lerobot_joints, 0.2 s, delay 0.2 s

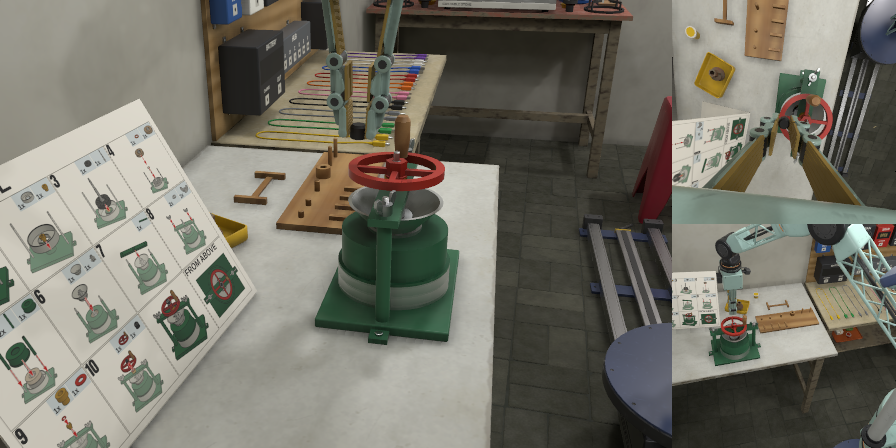R joints -40 46 82 0 52 -49, 719 585 246, 2 1 -100, -100 0 -2, 21. Torso joints 145. Camera 560 1462 517, 19 -88 -43, -98 -21 -1
{"j1.pos": -40.5, "j2.pos": 45.8, "j3.pos": 81.6, "j4.pos": -0.3, "j5.pos": 51.6, "j6.pos": -49.2, "grip.pos": 12, "t1.pos": 144.6}

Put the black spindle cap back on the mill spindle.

{"j1.pos": -42.5, "j2.pos": 43.7, "j3.pos": 86.6, "j4.pos": -0.1, "j5.pos": 49.6, "j6.pos": -47.3, "grip.pos": 0, "t1.pos": 144.6}
